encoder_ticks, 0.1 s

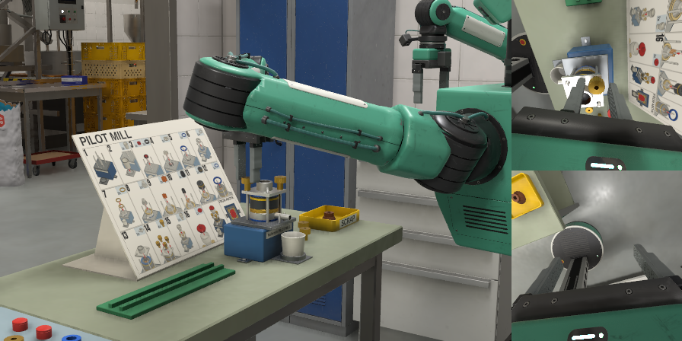R joints 123 60 -86 118 122 -110 65, 417 -284 304, -1 -1 -100, 0 -100 1, 110. L joints 120 59 -107 115 107 -91 139, 500 290 169, 0 0 -100, 99 -10 0, 35. Torso joints 577. Camera -549 1366 440, 68 -71 -17, -72 -69 0
3451,2730,1069,3393,3433,794,2782,110,3408,2715,833,3361,3270,1009,3628,35,577

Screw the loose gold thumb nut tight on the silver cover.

3451,2730,1070,3393,3434,794,2782,110,3394,2716,850,3361,3267,1000,3494,0,577
